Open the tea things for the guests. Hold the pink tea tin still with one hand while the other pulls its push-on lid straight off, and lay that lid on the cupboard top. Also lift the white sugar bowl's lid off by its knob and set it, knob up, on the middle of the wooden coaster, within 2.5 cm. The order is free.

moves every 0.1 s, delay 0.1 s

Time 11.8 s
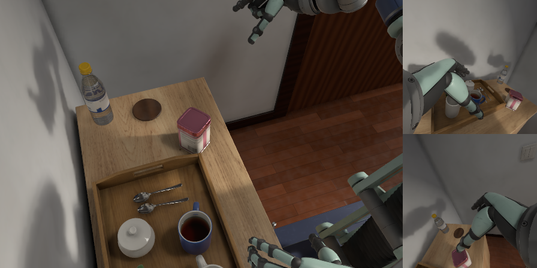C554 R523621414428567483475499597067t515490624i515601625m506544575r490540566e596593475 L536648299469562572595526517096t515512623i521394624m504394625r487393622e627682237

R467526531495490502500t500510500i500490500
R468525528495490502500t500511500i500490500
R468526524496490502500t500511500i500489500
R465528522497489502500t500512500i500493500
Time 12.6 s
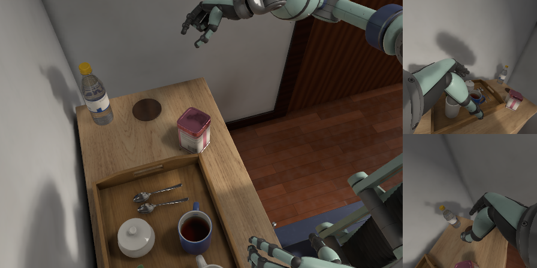C554 R492646431437561452445509583033t515513624i515579625m506544575r490540566e599652478 L536648300469562572595526517096t515512623i521394624m504394625r487393622e627682237

R474529478500487501500t500510499i501490499m500500498r500500499e477490493
R480524469501489500500t499500500i500499500m500500499r500499500e471493489
R485519461502490500500t500506500i500494500r500500499e466507480
R489516456503490500500t500496501i499505501m500500501r500500501
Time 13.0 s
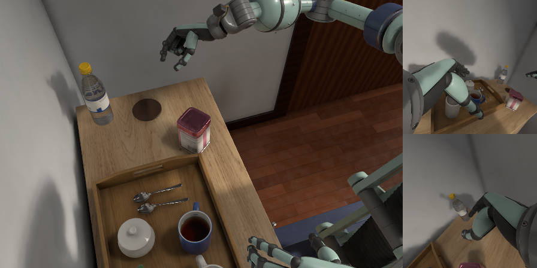C554 R479660421448561440429509570023t515520624i516572625m506544573r490540565e592649476 L536648299469562572595526518096t515512623i521394624m504394625r487393622e627682237

R492513452503491500500t500498500
R494513449503491500500
R494513450504492500500
R494514451504492500500
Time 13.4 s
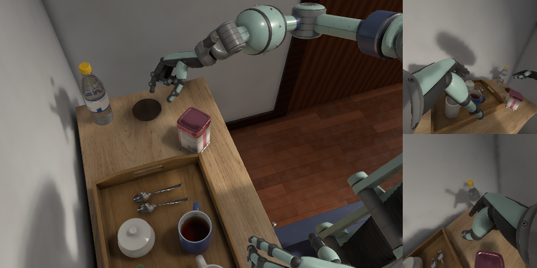C554 R474667399457564436420506559028t515517624i515577626m506544574r490540566e580659465 L536648300469562572595526518096t515512623i521394624m504394625r487393622e627682237

R494514451503492500500
R494514451503492500500
R494514450504492500500
R494514451504492500500
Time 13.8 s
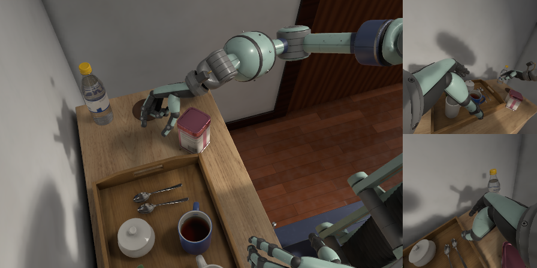C554 R471673380465568435414503550029t515517624i515577626m506544574r490540566e570666450 L536648300469562572595526518096t515512623i521394624m504394625r487393622e627682237

R494514450503492500500e478510452
R494514451503493499500e480508451
R494514452503493499500e481504452
R495512456503493500500e483500455
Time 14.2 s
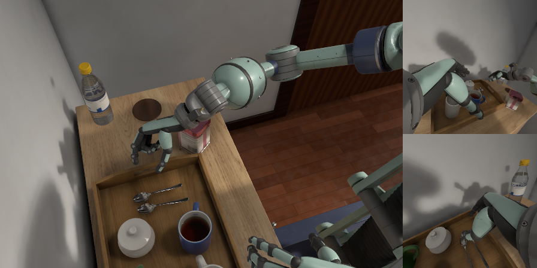C554 R468680357473572435408501539029t515517624i515577626m506544574r490540566e561670433 L536648299469562572595526518096t515512623i521394624m504394625r487393622e627682237

R496511461503494500500
R497508469502495500500
R498506478502496500500
R500502489
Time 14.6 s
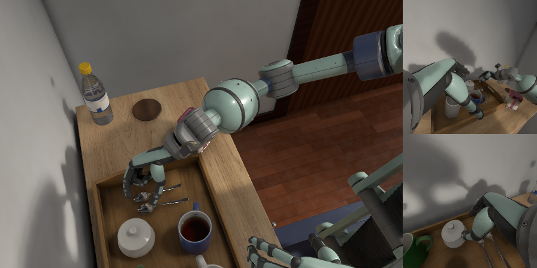C554 R465686337481575437404500529029t515517624i515577626m506544574r490540566e556670419 L536648299469562572595526518096t515512623i521394624m504394625r487393622e627682237

hold
hold
hold
hold
hold
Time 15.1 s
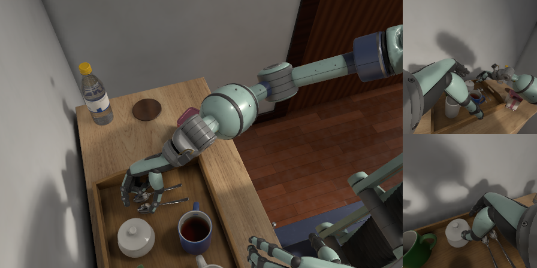C554 R464687334482576437404500527029t515517624i515577626m506544574r490540566e555669417 L536648300469562572595526517096t515512623i521394624m504394625r487393622e627682237

R503498501
hold
R502498501
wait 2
R498502491t500503500i500497499
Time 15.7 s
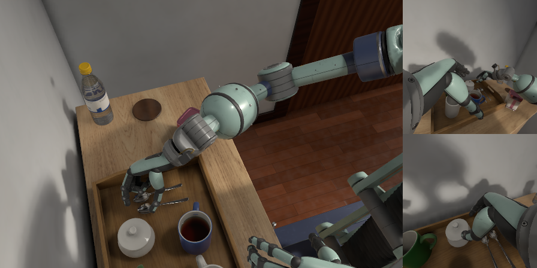C554 R465687334482576437404500527029t515517624i515577626m506544574r490540566e555669417 L536648299469562572595526517096t515512623i521394624m504394625r487393622e627682237

R495505482t500506500i500494499
R494508477i500494500
R494509479t500501500i500499500
R496508484t501512498i501488498m500500499r500500498
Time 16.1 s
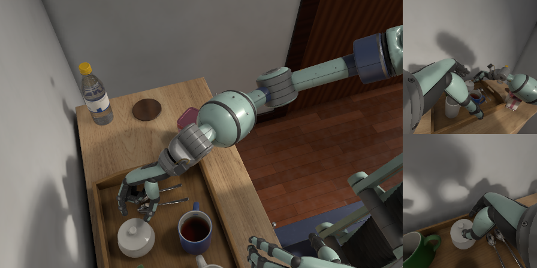C554 R462689327482576437404500527022t515521624i515573625m506544574r490540566e554669410 L536648299469562572595526517096t515512623i521394624m504394625r487393622e627682237

R498508491t500499500i500499500m500499500r500500499
R500505496t500505499i500494499
Rt499496501i499504501m500500501r500500501
Rt500498501
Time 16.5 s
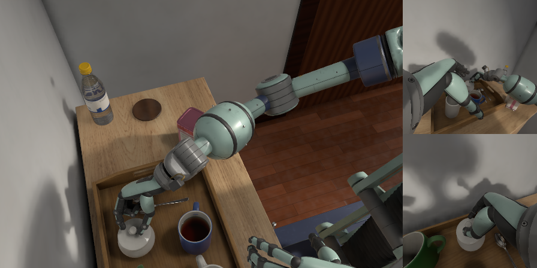C554 R460693322482576437404500527016t515525624i515568625m506543574r490540565e553669405 L536648300469562572595526517096t515512623i521394624m504394625r487393622e627682237

hold
Rt500501500i500499500
R503500501t500505500i500495500
R503501500t500506500
Rt500505500i500495500
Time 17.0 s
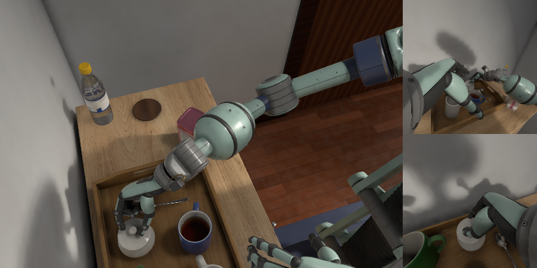C554 R460693322482576437404500527015t515526624i515568625m506543575r490540566e553669405 L536648299469562572595526517096t515512623i521394624m504394625r487393622e627682237

Rt500505500i500495500
Rt500504500i500495500
Rt500504500i500495500
Rt500501500i500498500
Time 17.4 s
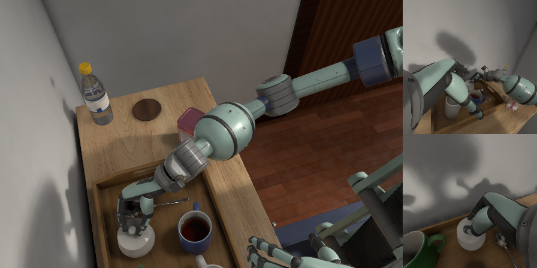C554 R460694322482576437404500527007t515531625i515563626m506543575r490540566e553669405 L536648299469562572595526517096t515512623i521394624m504394625r487393622e627682237

R502497501t500506498i501493498m500500499r500500499
R502490501t501512496i502488496m500500497r500500497
R502481500t501515495i502486495
R502473500m500500497r500500497
R502471501t501514496i502486496m500500497r500500497e494489489 L502499501
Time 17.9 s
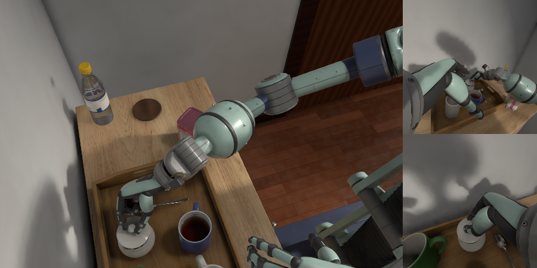C554 R460690322482576437404500527005t515532624i515561625m506544572r490540564e552668405 L536648299469562572595526517096t515512623i521394624m504394625r487393622e627682237

R502482501t502514496m500500497
R503493500i502486495m500500497r500500497
R502498500
Rm500500497r500501497
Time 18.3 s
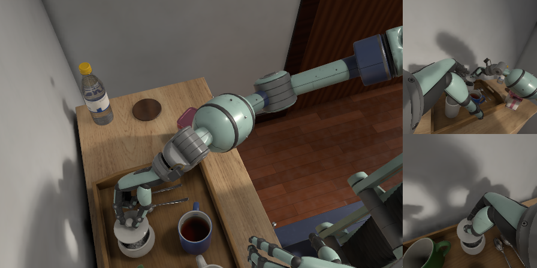C554 R460682322482576437404500527005t515532624i515561626m506544569r490540561e551665405 L536648300469562572595526517096t515512623i521394624m504394625r487393622e627682237

R502499504
R501500520499502500500
R500503537499504500500m500500497r500501498
R500504549500505500500
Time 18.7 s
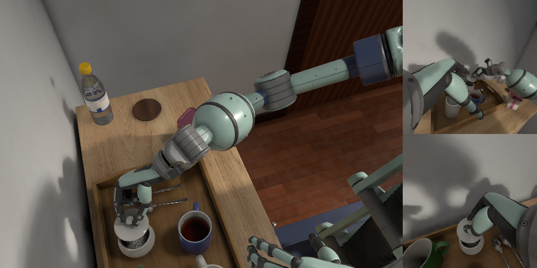C554 R460683325481576437404500529005t515532624i516560625m506544566r490541558e552666408 L536648299469562572595526517096t515512623i521394624m504394625r487393622e627682237

R500504552500506500500
R500505552500506500500m500501498r500501499
R500505551500506500500e509504523
R499504552500506500500
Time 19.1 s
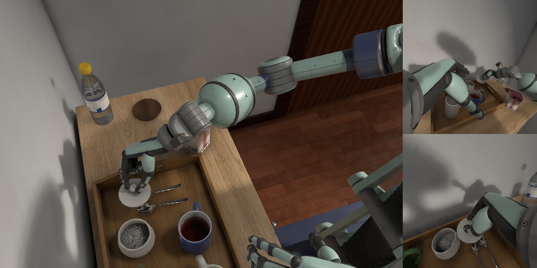C554 R459685347476576439407500537005t515532624i516560625m506544564r490542556e556668424 L536648300469562572595526517096t515512623i521394624m504394625r487393622e627682237

R499505552500505500500
R499504553500506500500
R500504552500506500500
R500504552500506500500
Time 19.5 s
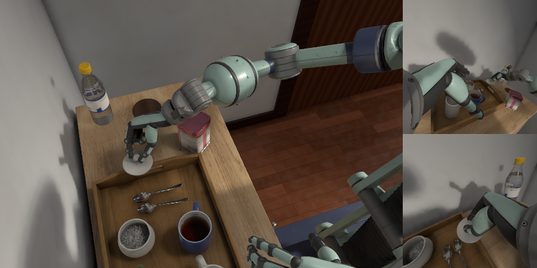C554 R459688370471576442411500545006t515532624i516560625m506545563r490543556e562668438 L536648300469562572595526517096t515512623i521394624m504394625r487393622e627682237

R500505552500506500500
R500505552500506500500e509498514
R500505553500506500500e508498512
R500505552500506500500
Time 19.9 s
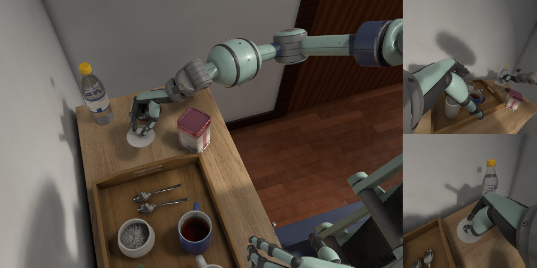C554 R458690390466576444414500552006t515532624i516560625m506545563r490543556e569666450 L536648300469562572595526517096t515512623i521394624m504394625r487393622e627682237

R499504552500506500500
R499505552500506500500
R500508552500506500500
R501514547500506500500
